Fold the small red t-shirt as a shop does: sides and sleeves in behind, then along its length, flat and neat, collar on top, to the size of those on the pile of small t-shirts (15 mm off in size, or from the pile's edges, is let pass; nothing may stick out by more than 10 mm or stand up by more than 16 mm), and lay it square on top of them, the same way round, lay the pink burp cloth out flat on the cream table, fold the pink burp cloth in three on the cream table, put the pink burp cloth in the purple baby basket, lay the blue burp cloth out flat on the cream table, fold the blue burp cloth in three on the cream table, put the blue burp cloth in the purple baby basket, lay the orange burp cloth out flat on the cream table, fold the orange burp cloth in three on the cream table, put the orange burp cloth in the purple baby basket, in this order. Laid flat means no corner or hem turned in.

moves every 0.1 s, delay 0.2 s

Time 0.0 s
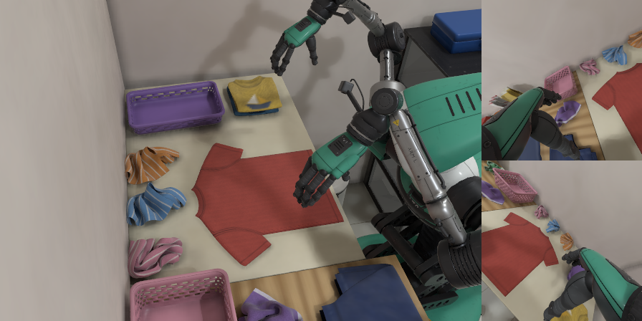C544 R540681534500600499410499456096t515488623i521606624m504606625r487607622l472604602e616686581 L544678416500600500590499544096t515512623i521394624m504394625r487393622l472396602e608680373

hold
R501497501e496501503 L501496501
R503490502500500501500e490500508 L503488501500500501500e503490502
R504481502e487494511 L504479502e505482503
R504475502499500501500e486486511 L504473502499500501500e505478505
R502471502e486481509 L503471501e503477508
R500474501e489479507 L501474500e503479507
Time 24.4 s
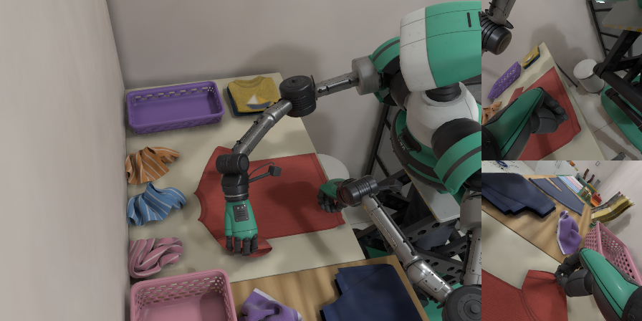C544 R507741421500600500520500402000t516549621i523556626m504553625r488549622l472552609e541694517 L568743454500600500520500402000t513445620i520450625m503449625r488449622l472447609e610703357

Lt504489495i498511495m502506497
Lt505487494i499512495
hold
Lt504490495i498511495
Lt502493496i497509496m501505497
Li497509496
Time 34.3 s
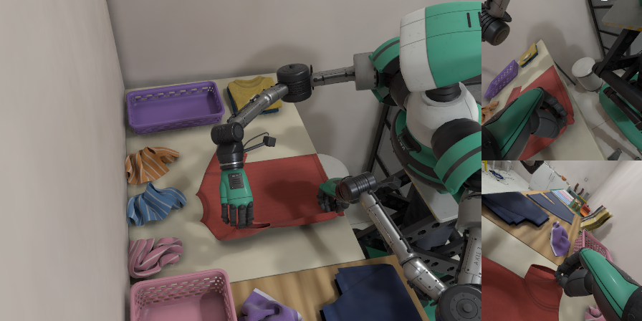C544 R504727432503599488520487403000t516549621i523556626m504553625r488549622l472552609e540692531 L568743455501600495520495402000t515454621i519442625m504448624r488450622l472448609e607705359

R497495520496500499500 L499497507494500499500
R497496519496500499500 L499497507494500499500
R497498518497500499500e503501516 L499498507495500499500
R497499517497500499500 L499499507495500500500
R497500516497500499500 L499500506496500500500e486497509
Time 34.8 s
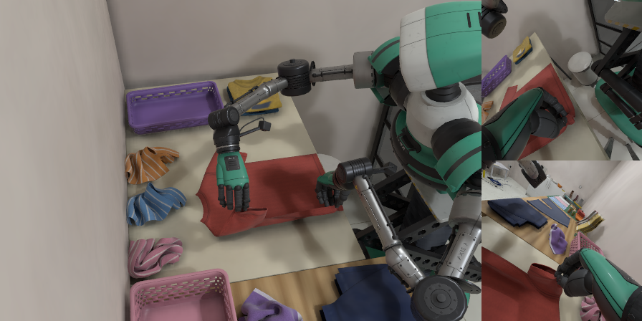C544 R502724442504598481520480404000t516549621i523556626m504553625r488549622l472552609e541694541 L567741458503599484520484403000t515454621i519442625m504448624r488450622l472448609e596706365

R498500515 L499500506496500499500
R498500514498500500500 L499500505496500499500
R497500513498500500500 L500500505496500499500
R498500508 L500500503
hold
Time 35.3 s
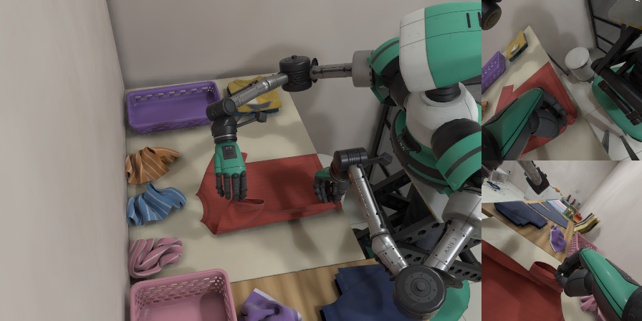C544 R501724450505597476520476405000t516549621i523556626m504553625r488549622l472552609e543696548 L566741461504597477520476405000t515454621i519442625m504448624r488450622l472448609e589705370

hold
hold
hold
hold
R501500500499500500500
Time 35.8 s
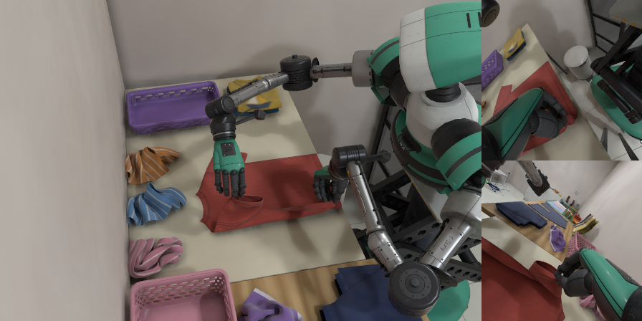C544 R500724452506597475520475405000t516549621i523556626m504553625r488549622l472552609e543696550 L566741462505597475520474405000t515454621i519442625m504448624r488450622l472448609e587705372

hold
hold
R500499500
hold
hold
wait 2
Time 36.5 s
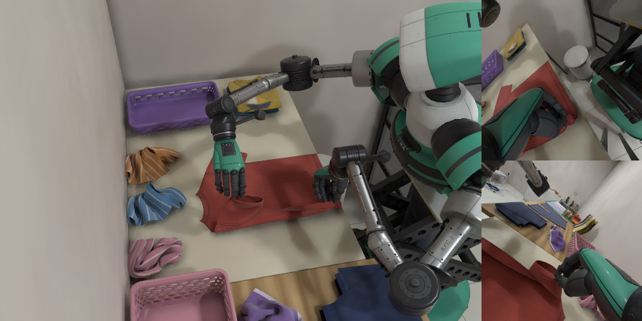C544 R500724452506597475520474405000t516549621i523556626m504553625r488549622l472552609e543696550 L566741462505597475520474405000t515454621i519442625m504448624r488450622l472448609e587705371

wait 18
R499501506499500500500 L500500502498500500500
R498502512497500500500 L500500503496500499500
R497503516496500499500 L500500505494500499500
R497504517496500499500 L500500505494500499500
R497506518496500499500 L499501505493500499500
R497508518495500499500 L499501505493500499500
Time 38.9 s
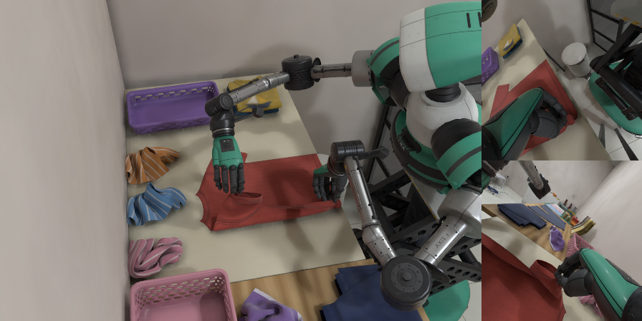C544 R499725457506595470519470407000t516549621i523556626m504553625r488549622l472552609e545698553 L566741463506595469519468407000t515454621i519442625m504448624r488450622l472448609e584705374

R497510519495500499500e507505512 L499501506492500499500
R497512520495500499500 L499502506492500499500
R497513519495500499500 L499502506492500499500
R497515517495500499500 L500503505492500498500
R497515515496500499500 L499503505492500498500
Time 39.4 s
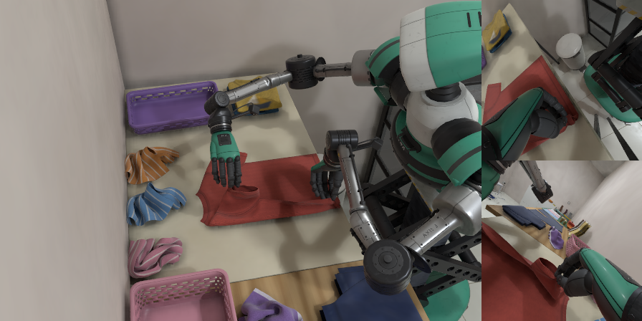C544 R497730467508592462519461410000t516549621i523556626m504552625r488549622l472552609e549702559 L566742465509589456518455412000t515454621i519442625m504448624r488450622l472448609e577703383

R498515514496500499500 L499504504493500499500
R499515511496500499500 L500503504494500499500
R499515509496500499500 L500503504494500499500
R499514507496500499500 L499504504494500499500
R499512506497500499500 L499503503495500499500
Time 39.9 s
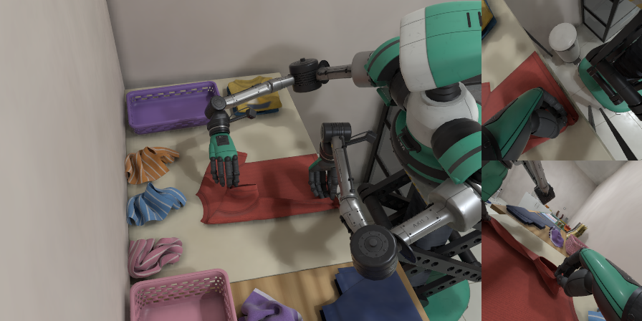C544 R496738473510589455518454413000t516549621i523556626m504552625r488549622l472552609e552707562 L565744467511583445517444419000t515454621i518442625m504448624r488450622l472448609e572702391

R500508503498500500500 L500501502497500500500
R500502501
hold
hold
hold
